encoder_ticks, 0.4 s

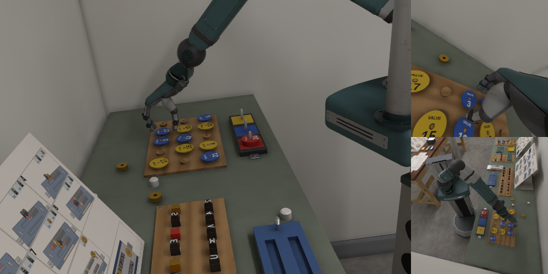R joints -50 44 93 7 0, 464 502 65, -1 -1 -100, 65 76 -1, 55, tips 15 12 124, 21 82 126, 4 82 125. Torso joints 683. Base. Camera -568 743 508, 85 -30 -42, -38 -92 -11
1482,2544,3104,2131,2050,55,15,12,124,21,82,126,4,82,125,683,0,0,2048

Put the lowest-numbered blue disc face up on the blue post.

1481,2612,3060,2101,2050,55,15,12,124,21,81,126,4,82,125,683,0,0,2048
